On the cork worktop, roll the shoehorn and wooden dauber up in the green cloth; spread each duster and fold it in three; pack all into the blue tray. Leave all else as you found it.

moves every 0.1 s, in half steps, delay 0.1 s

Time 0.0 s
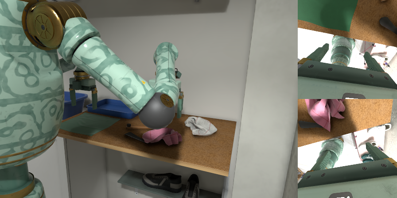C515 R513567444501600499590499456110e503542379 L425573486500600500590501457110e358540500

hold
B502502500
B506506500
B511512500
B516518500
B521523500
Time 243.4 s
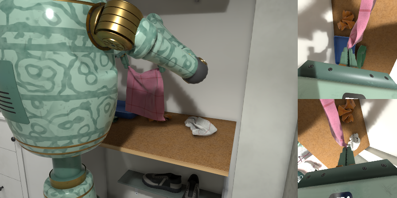C515 R515534504525591534554458573002e537524438 L470534539525591534445542428003e394514543

hold
hold
hold
hold
hold
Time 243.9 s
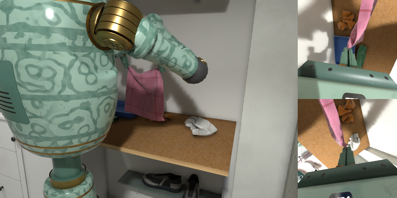C515 R515534504525591534554458573002e537524438 L470534539525591534445542428003e394514543

hold
hold
hold
hold
hold
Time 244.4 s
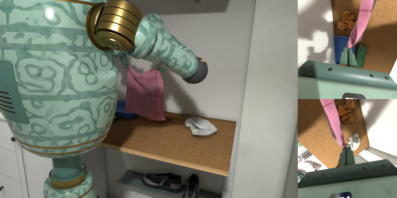C515 R515534504525591534554458573002e537524438 L470534539525591534445542428003e394514543

hold
hold
hold
hold
B499501501
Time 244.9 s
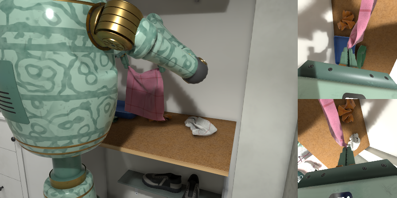C515 R515534504525591534554458573002e537524438 L470534539525591534445542428003e394514543

B497505503
B493511507
B488518512
B484524517
B481529520
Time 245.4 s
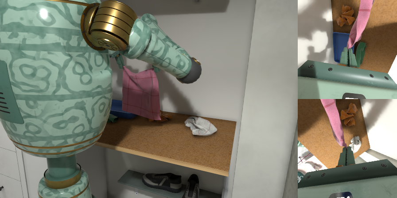C515 R507534507524591534552458574002e532524440 L460534540524591534447542426003e386514542

B478533522
B475536524
B474537525
B475537526
B475537525
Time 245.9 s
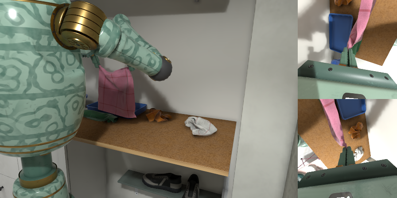C515 R476534514521591536546458578002e508524450 L426534543521591536454542422003e355514539

B477534523
B479531521
B483526518
B487520514
B491514510
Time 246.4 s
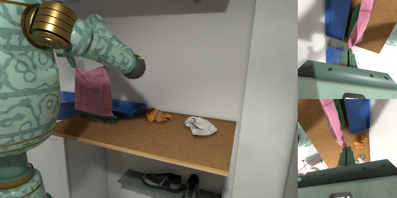C515 R448534519519591538539458582002e484524457 L396534544519591538460542419003e324514534

B495507505
hold
hold
hold
hold
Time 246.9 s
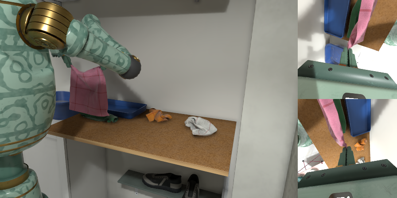C515 R444534519518591538538458582002e479524459 L392534544518591538461542418003e317514532

hold
hold
hold
hold
hold
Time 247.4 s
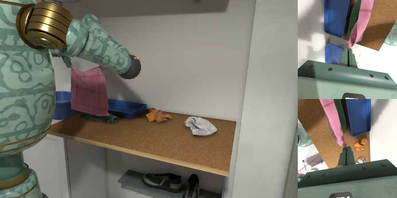C515 R444534519518591538538458582002e479524459 L392534544518591538461542418003e317514532

hold
hold
hold
hold
hold
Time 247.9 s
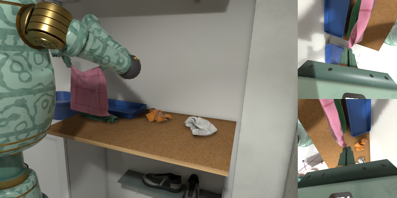C515 R444534519518591538538458582002e479524459 L392534544518591538461542418003e317514532

hold
hold
hold
hold
hold
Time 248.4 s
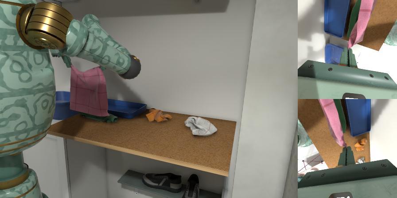C515 R444534519518591538538458582002e479524459 L392534544518591538461542418003e317514532

hold
R502510500 L500510502
R504520502 L499520506
R506528503498502500500 L499528508498500500500
R506532503 L497532506
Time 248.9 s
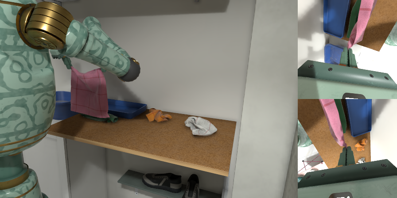C515 R445537520518591538538458582002e479526458 L392537545518591538461542418003e317516531

R506536499498500502500 L496536502498500500500
R501536494498500502500 L496536496498500500500
R496536482496500502500 L491536487496500502500
R492538473494500503500 L486538475494500503500e489526487
R487538469492500503500 L483536471492500503500e489524487
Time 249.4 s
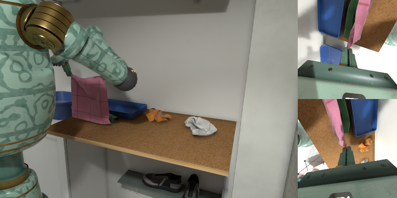C515 R445547518516592535539461583002e476535454 L390547544517592535461539417003e315523528

R487536469492500503500 L485536469492500505500
R487534469492500503500 L485534469492500505500
R485534467492500505500 L485534469490500505500
R483534467490500505500 L483536467490500505500
R483534467490500505500 L483534467492500503500
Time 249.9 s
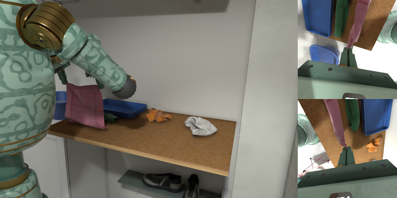C515 R442557509513595528541469586002e475541448 L386557535513595528459531414003e312528525

R483532467492500503500 L485532467492500503500
R485530467492500503500 L485530467490500505500
R487528471492500503500 L487528471492500505500
R488526475492500505500 L488524475494500503500e493518487
R490520479494500503500 L490520479494500503500
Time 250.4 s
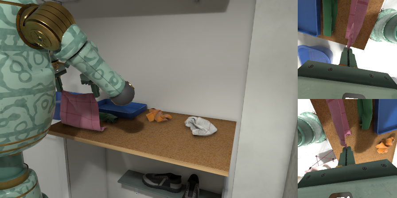C515 R437566501510597521542476588002e474546443 L383565527510597521458524412003e308531523

R492514483496500502500 L492514483
L495508490
L498502496498500500500
hold
hold
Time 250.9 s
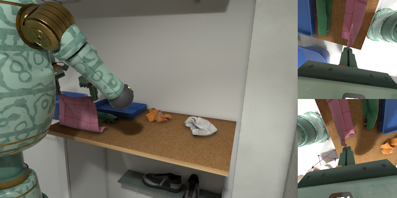C515 R436568498509598519542479588002e473548440 L381568524509598519458521412003e307534521

R498500498
hold
hold
hold
hold
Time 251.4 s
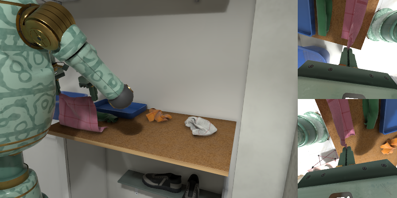C515 R436568498509598519542479588002e473548440 L381568524509598519458521412003e307534521

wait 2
R500502498498500500500 L497506490498500502500
R498504496496500500500 L493514485496500502500
R497506494494500503500 L492520483496500502500
R500510498e502500498 L493522489496500502500
R505516508496500502500 L500524502496500502500
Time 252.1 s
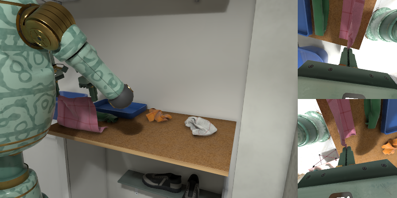C515 R436569498508598517542482589002e473548440 L380571522508598517458518411002e306535520

R510520521496500502500 L510524519496500500500
R515524533496500502500 L517526531496500500500
R520526540 L517528539498500502500
R517528539500500500500 L517526539498500500500
R517530535500500500500 L517526535
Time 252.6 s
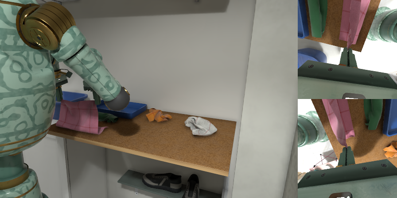C515 R439575504506599513543486589002e469551441 L383578527506599513457514411002e309539518

R515530533 L515528531e517520488
R513530529 L515530529e517520486
R513530529 L512532527
R514530527e460516501 L512532525
R512530525e452520502 L512530523
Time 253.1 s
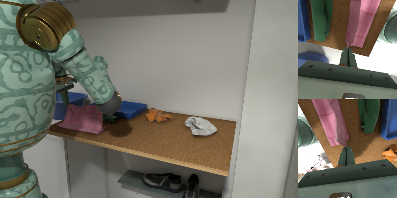C515 R443584513506599512543486589002e461554442 L387586536506599512457514411002e313543515

R510528521e456516502 L510526521
R508524517e468508503 L508522517
R505516512 L507516511
R503508506 L503510506
hold
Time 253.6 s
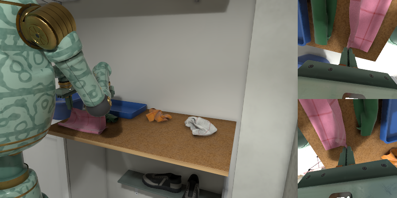C515 R445591518506599512543486589002e452557443 L389593541506599512457514411002e317545514

hold
R500500498
hold
R500500498 L500500498
R497504494504500500500 L497502494504500500500
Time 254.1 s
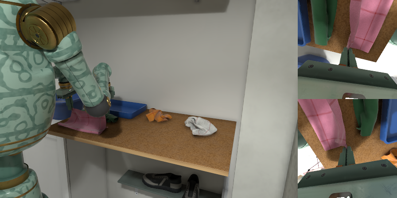C515 R446591518506599513543486589002e452557443 L389594542507599513457514411002e317545514

R495508488506500497500 L495506488506500497500
R492512483510500495500 L493512485508500495500
R490516479510500495500 L492514483510500495500
R490518477512500495500 L490514481512500495500
R490518477511500493500 L490514481514498495500
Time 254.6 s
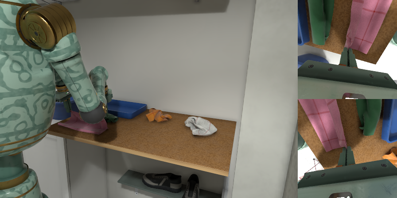C515 R444595514509598520542478588002e449561436 L388596538510598520458522412003e313547511

R488518477511500493500 L490516479513498493500
R488520477512500495500 L490516479511500493500
R490520479514500495500 L490516481512500495500
R490518479513500493500e482514453 L492514483512500495500
R490518479513500493500 L492516481513500493500
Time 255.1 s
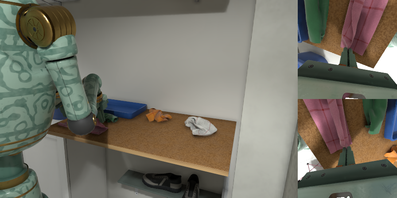C515 R441600508514594531540466585002e442567424 L385601533515594531460534415003e307551506

R490518477512500495500 L490516479513500493500
R488520477513500493500 L490516479514500495500
R488520477513500493500 L490516481514500495500
R490520479513500493500 L490518481514500495500
R492516481512500495500 L490514483512500495500
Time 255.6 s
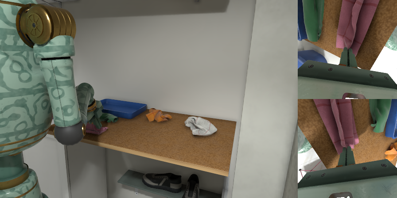C515 R438605502520588542538453580002e437570410 L383605528520588542462547420003e301553500

R493514485510500495500 L493510485510500495500
R495510488508500497500 L495508488508500495500
hold
hold
R500500500
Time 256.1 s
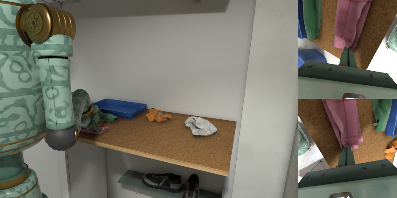C515 R437608499522585548536447577002e434570402 L382608525523585548464553423003e297554496

R500500500500500500514 L500500500500500500513
hold
hold
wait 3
R497498494 L497498494
R495498486 L495498488
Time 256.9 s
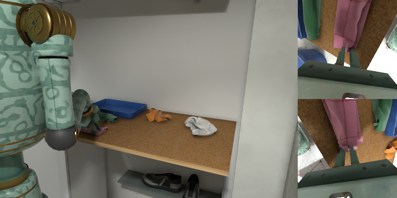C515 R437608499522585548536447577016e434570402 L382608525523585548464553423016e297554496

R492496483e503500486 L491496485
R490494481e503498484 L490494483
R490494481e499498484 L492492483
R492488481498500500500 L492488483498500502500
R492474483492500503500 L492472483492500505500
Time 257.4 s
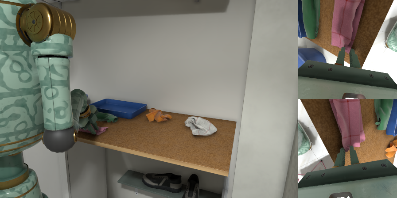C515 R435607495522585548536447577016e433569398 L380606521523585548464553423016e295555495

R493458485488500505500 L495458484488500505500
R494450497485500507500 L501450494485500507500
R497446508481500508500 L510446503481500510500
R498442522479500510500e536496589 L521444510479500510500
R498440528477500510500 L529442514479500510500
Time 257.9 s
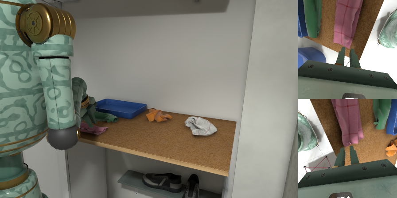C515 R433596493518591538539458582016e435570405 L379595518518591537461541418016e298555496

R498448528481500510500 L527448514481500510500
R498460522485500509500 L521460512487500507500
R497476512 L512476505492500505500
R498490504
hold
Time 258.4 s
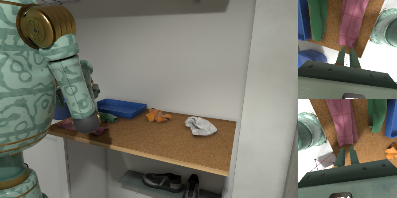C515 R433584499511596524542474587016e446566426 L385584522511596524459526413016e311553504

hold
L500500500
hold
B501499500
B504495499
B509489497
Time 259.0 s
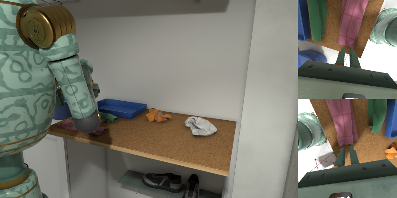C515 R433584499511596524542474587016e446566426 L385584522511597524459526413016e311553504

B515482496
B519477495
B522473494
B525469493
B528466492
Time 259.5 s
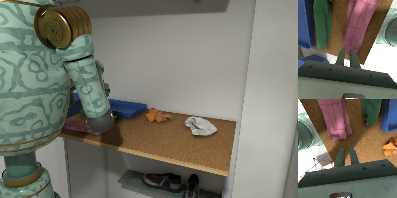C515 R446584501511596524543474586016e459566428 L400584525511597523457526414016e325553508

B530464492
B530463492
B530462492
B530463491
B528466492
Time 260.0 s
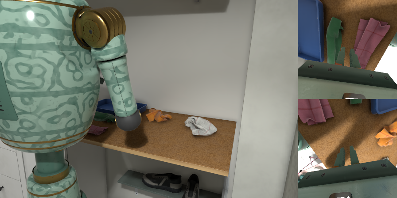C515 R473584505512596523546474585016e483566431 L427584530512597523455526415016e352553515

B526469493
R498498500 B523473494
B519477495
B514482496
B509488497
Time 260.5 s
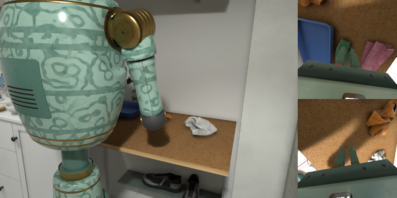C515 R496584508512597523548474584016e504566434 L450584533512597523452526416016e375553521

hold
hold
hold
hold
hold
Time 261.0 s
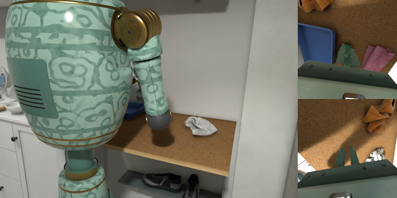C515 R499584508513596523548474584016e508566434 L454584534513597523452526416016e379553522

hold
hold
R507500507500492498529 L508500499498494498529
R517500517500484496500 L518502500498488496500
R526502524499478494500 L524502502496484496500
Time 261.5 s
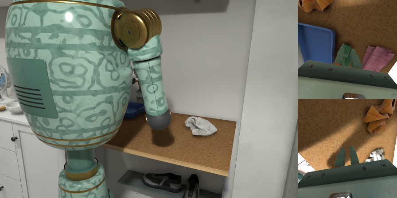C515 R500584508513596523546474585016e508566434 L455584534513597522454526415036e380553522

R530502527499474492500 L528504502496482496500
R533500531497470492500 L530504501494478495500
R533500531497468492500 L532504501494476495500
R535502535499468490500e522488518 L536504501494476495500
R537502535499468490500 L536504503493476493500
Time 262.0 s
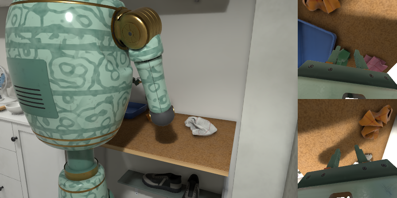C515 R508585516513596524522473594045e511563439 L463585534513597520471523407045e387554521

R535502537499466490500 L536504503493476493500
R533502537499466490500 L536504503494476495500
R531502537499468490500 L536504503494476495500
R529504538499468492500e492492525 L534504503495478492500
R523504538499468492500e480494526 L533506505495480494500
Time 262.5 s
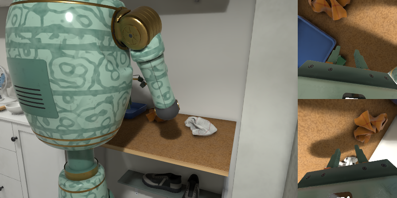C515 R518586526514595527489475596045e516560445 L473587535514598517494518402045e397555519

R519504536499470490500e478494528 L531506505494480495500
R519504538499470488500e480492530 L531506507494480495500
R518506541499470490500e480490530 L531508507494480495500
R520508540499468488500e477486532 L533510507494480495500
R520510540497466488500e473484534 L533512509492480495500
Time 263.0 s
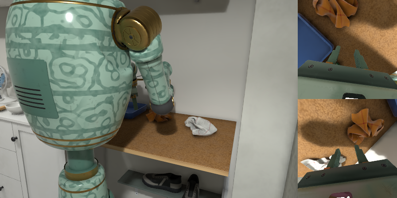C515 R524588537513595529460479589045e511557453 L482589537516598514514512402045e405554517

R518512541497464488500e479484534 L533512509492482497500
R518512541499464486500e493480531 L533512511492480497500
R519512538499468486500e496478528 L531512511494480495500
R517512535497470488500e493478531 L529510510494482495500
R513510533497472490500 L525510508494486497500
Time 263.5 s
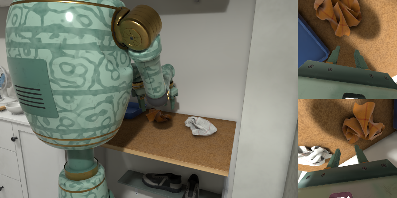C515 R529591548514594530431488572045e507552462 L491592540517598510533504406045e413552516

R513508529499474490500 L523508506494488497500
R512508523499478492500 L519508506496488498500
R509506515499486494500 L514506505498492498500
R505500510500492496500 L508502501498496498500
hold
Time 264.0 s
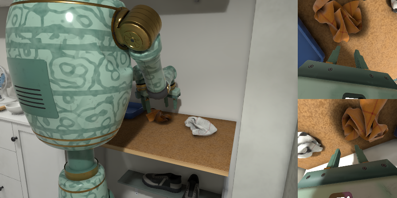C515 R533594555515594531417495555045e508546468 L496595542518598507543498410045e418550516

hold
hold
hold
hold
R498510500 L503508506
R496520502 L505518510
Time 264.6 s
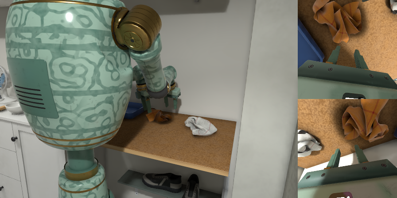C515 R533594556515594531416496554045e508546469 L497595542519598506544498410045e419549516

R496524504 L507524513
R499526506 L509528515
R497528506 L509530513
R496528504 L509528511
R498526502 L507524507
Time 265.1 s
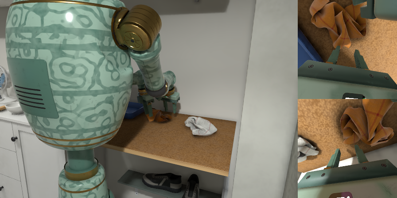C515 R532602557515594531416496554045e506545470 L499603546518598506544497410045e421547517

R498522500 L504520504
R498520500 L502518502
R498518500 L502516502
R500516500 L502514502
R500514500 L502512500
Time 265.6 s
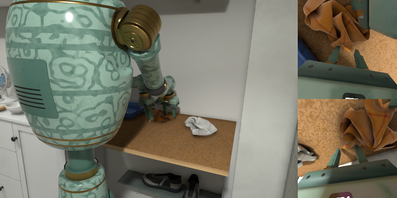C515 R532608558515594531416496554045e505544472 L500608547518598506544498410045e424546516

R500510500 L502510500
R498508500 L502508500
R500504500
hold
hold
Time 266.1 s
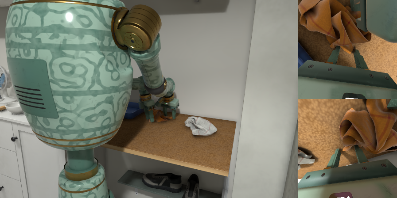C515 R532610558515594531416495554045e505543473 L501611548519598506544498410045e425546516

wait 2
R498500498500500500494 L500500500500500500494
R498500496 L500502500
R497500494500500500494 L502502500500500500494
R497500494 L502502500
R498500498500500500494 L500500500500500500494
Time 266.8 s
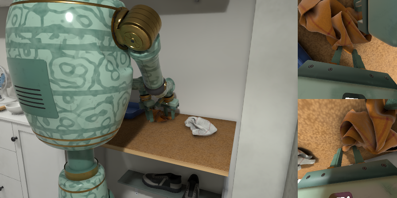C515 R531610557515594531416495554032e505544472 L501611548519598506544497410033e425545516

hold
R500498500500500500494 L500500500500500500494
hold
R500498498500500500494 L500500498500500500494
R500500500
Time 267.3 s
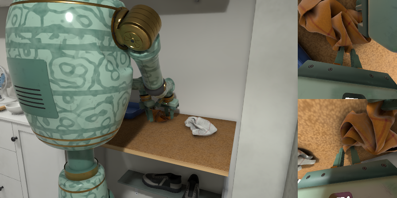C515 R531610557515594531416495554020e505544471 L501611548518598506544497410021e426545516

R500500500500500500495 L500500500500500500495
hold
R500498500500500500497 L500500500500500500497
hold
R500498500500500500497 L500500500500500500497
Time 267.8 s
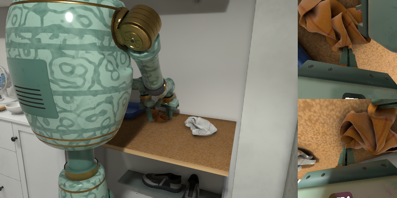C515 R531610557515594531416495554003e505544472 L501611548518598506544497410003e426545516

hold
hold
R500500498500500500504 L498500500502500500504
R500498498 L498498500
R500488498502506502500 L498488500502502500500
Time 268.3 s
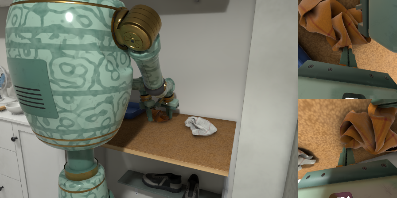C515 R531610557515594531416495554002e505544472 L501611548518598507544498410002e426545516

R502478496502510504500 L496476502504506500500
R501468494504514504500 L494466503506508501500
R503462494505518506500 L494458505508510503500
R503458494505520506500e505510490 L492456505508512503500
R503456492505522506500 L493454507508512501500
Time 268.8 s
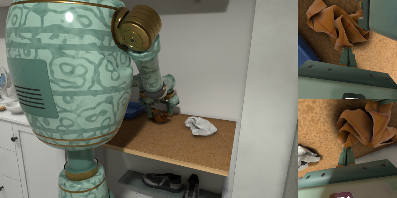C515 R532604556515593532422491562002e504547469 L500604549518598510539502408002e423546517

R505456492505522508500 L493456509510514503500
R507456491507524509500 L491454511512516503500
R507454489507528509500 L491452513512520503500
R507454487509532509500 L491452517512520505500
R509450487509534511500 L492450521514522505500
